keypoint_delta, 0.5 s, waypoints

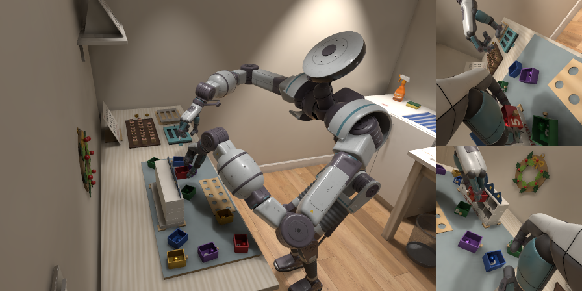R -120 757 1374, -9 99 -11, -65 -14 -74, 18, tips 24 32 133, 25 85 135, 9 55 92. L -97 773 1095, -41 90 -15, 33 -1 -94, 26, tips 22 -26 153, 22 -89 154, 9 -55 78. Base. Camera 909, 3 51 86, 100 -5 0

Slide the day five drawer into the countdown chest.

R500500500497499497503501503t500500500i501500499m500500500 L493500494493501519504500491t502481496i503518496m500500500 B500500500
